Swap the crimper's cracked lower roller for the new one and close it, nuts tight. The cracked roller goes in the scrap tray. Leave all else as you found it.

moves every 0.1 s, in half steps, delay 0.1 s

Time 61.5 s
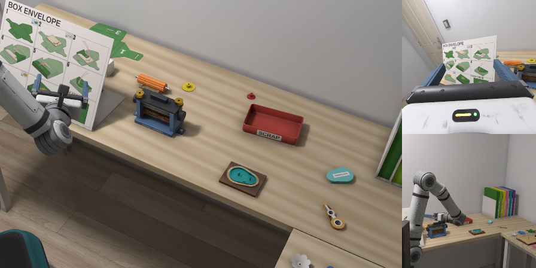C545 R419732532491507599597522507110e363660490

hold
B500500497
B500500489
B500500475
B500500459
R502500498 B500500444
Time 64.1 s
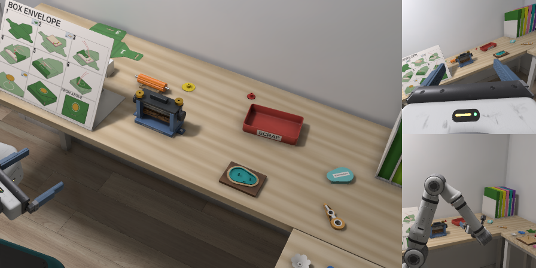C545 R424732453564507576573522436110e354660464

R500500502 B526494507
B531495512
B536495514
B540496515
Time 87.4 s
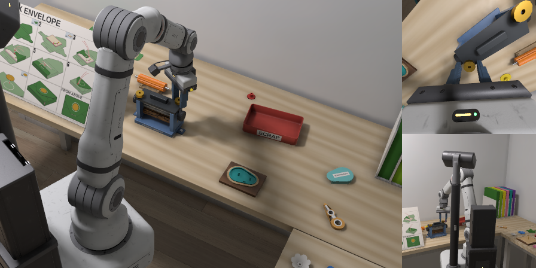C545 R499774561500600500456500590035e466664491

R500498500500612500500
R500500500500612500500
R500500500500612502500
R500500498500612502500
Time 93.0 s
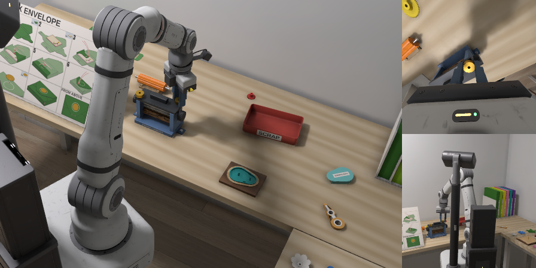C545 R499774561500600500554500416024e465664491

hold
hold
hold
R500500500500516500500
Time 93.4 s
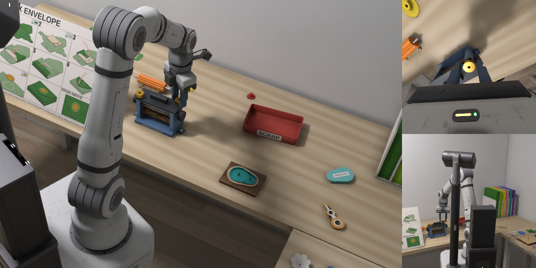C545 R499774561500600500554500416035e465664491

R500500500500558500500
R500500498500594500500
R500500498500610500500
R500500500500612500500
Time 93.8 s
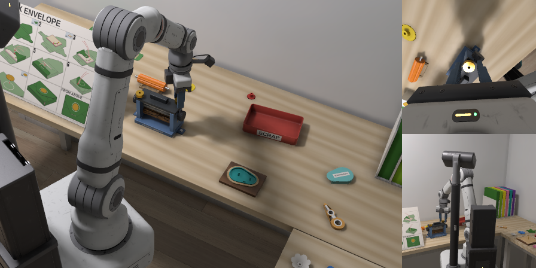C545 R499774561500600500511500401035e465664491

R500500500500612500500
R500500500500612500500
R500500500500612500500
R500500500500612500500
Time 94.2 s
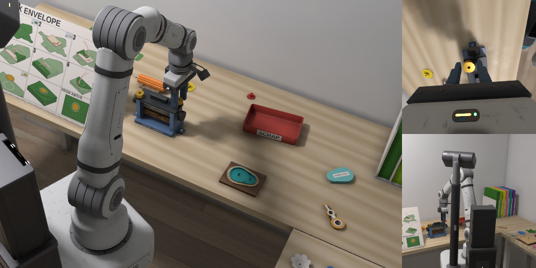C545 R499774561500600500437500423035e465664491

R500500500500612500500
R500498500500612502500
R500498500500612502500
R500500500500612500500
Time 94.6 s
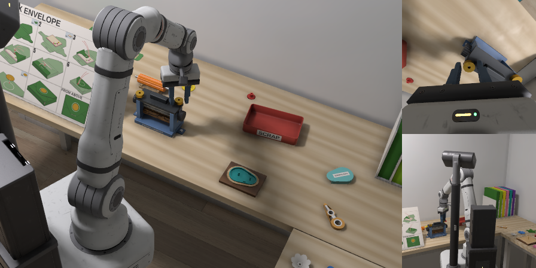C545 R499774561500600500400500491035e465664491

R500500500500612500500
R498500500500612500500
R500500498500612500500
R500500498498612500500
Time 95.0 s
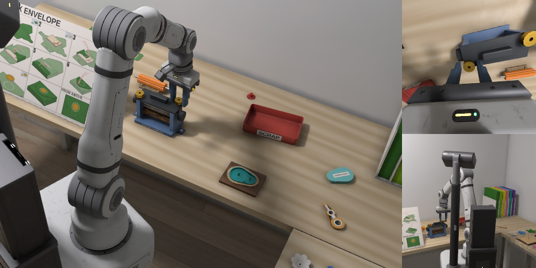C545 R499774561501600500424500566035e465664491

R500500500500612502500
R500500502500612502500
R500500500500612500500
R500498500500612500500
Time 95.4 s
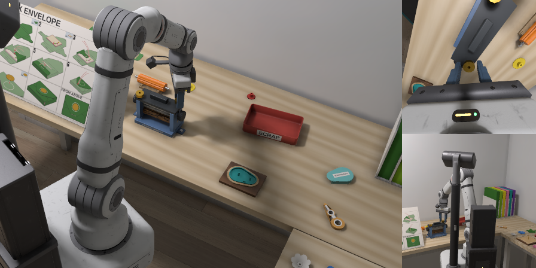C545 R499774561500600500494500600035e466664491

R500498500500612500500
R500500500500612500500
R500500500500612500500
R500500500500612500500
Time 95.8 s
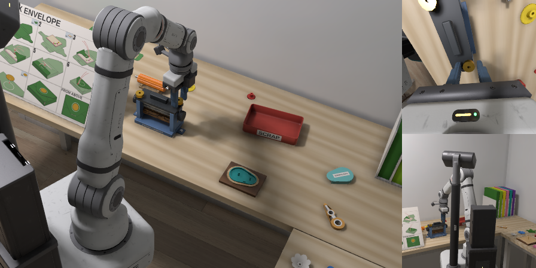C545 R499774561500600500568500574035e466664491

R500498498500612500500
R500500500500596500500
R500500500500554500500
R500500500500518500500
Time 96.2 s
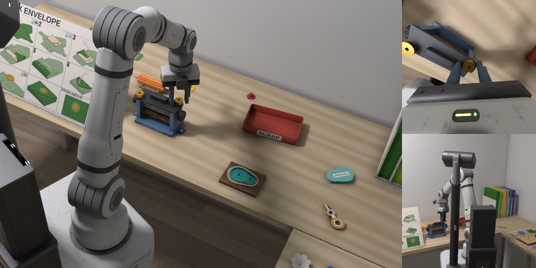C545 R499774561500600500599500511035e465664491

hold
hold
R500500500500500500478
hold
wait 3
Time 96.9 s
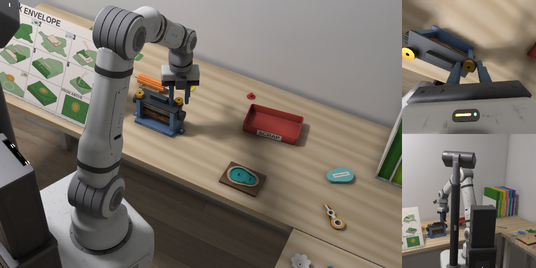C545 R499774561500600500600500508035e465664491

hold
hold
hold
R500500500500482500500
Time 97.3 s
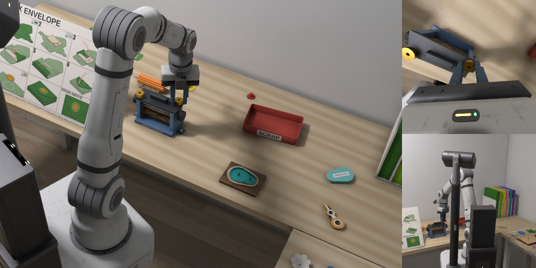C545 R499774561500600500600500508026e465664491

R500500500500442500500
R500500500500406500500
R500500500500390500500
R500498500500388500500
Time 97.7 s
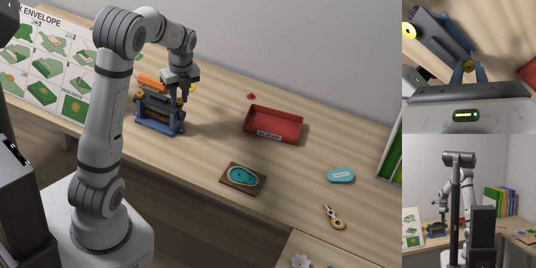C545 R499774561500600500586500552026e465664491

R500498500500388500500
R500498500500388500500
R500498500500388500500
R500498500500388500500
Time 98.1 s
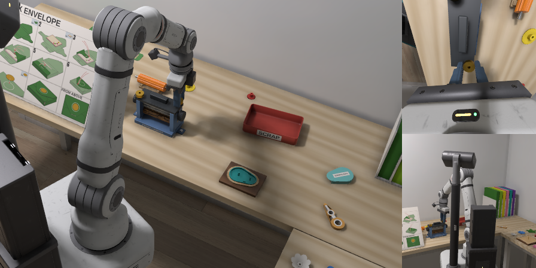C545 R499774561500600500523500597026e465664491

R500498500500388500500
R500498500502388500500
R500498500502388500500
R500498500500388500500
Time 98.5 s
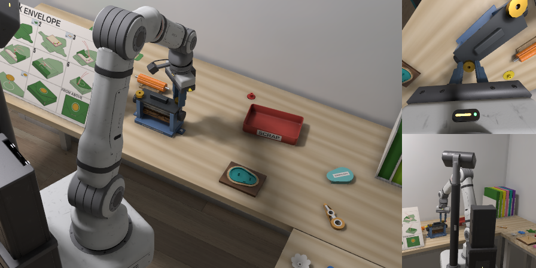C545 R499774561500600500446500584026e465664491

R500498500500388500500
R500498500500388500500
R500498500500388500500
R500498498500388500500
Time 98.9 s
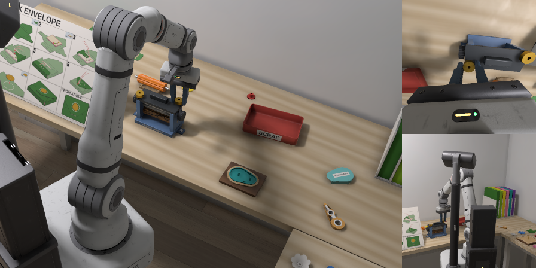C545 R499774561500600500402500520026e465664491

R500498498500388500500
R500498500500388500500
R500498500500386500500
R500498500502386500500
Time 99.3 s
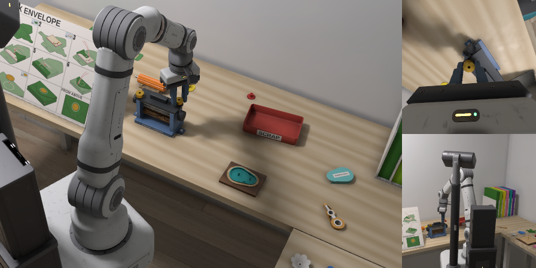C545 R499774561500600500417500444026e465664491

R500498500502388500500
R500498500500388500500
R500498500500388500500
R500498500502388500500
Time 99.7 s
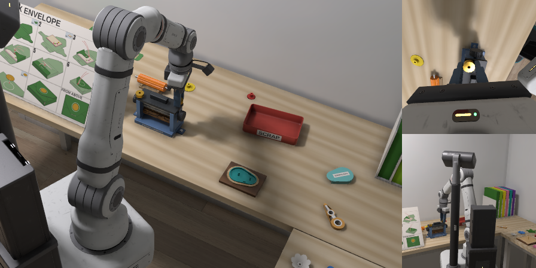C545 R499774561500600500483500401026e465664491

R500498500502388500500
R500498500500404500500
R500498500500446500500
R500498500502482500500
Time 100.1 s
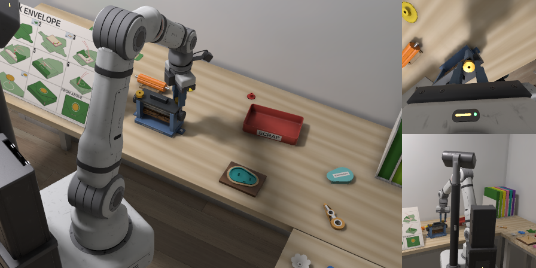C545 R499774561500600500552500414026e465664491

hold
hold
R500498500500500500510
hold
hold
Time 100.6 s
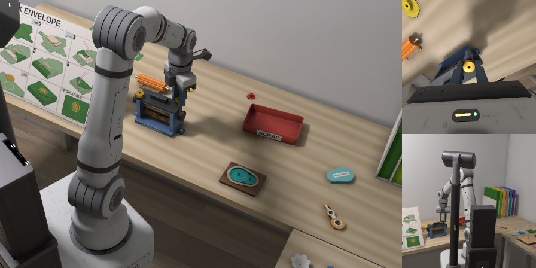C545 R499774561500600500554500416026e465664491

hold
R500500500500516500500
R500500500500558500500
R500500500500594500500
